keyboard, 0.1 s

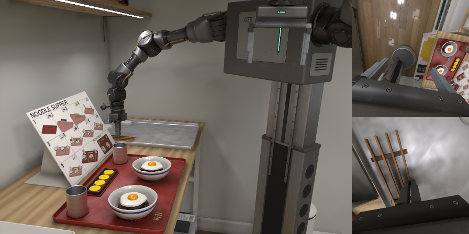R -289 497 1458, 0 100 0, 16 0 99, 5. L 243 50 732, 0 100 0, -97 0 23, 110. Base. Camera 1324, 1 26 96, 100 -2 0

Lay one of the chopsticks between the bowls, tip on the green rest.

-
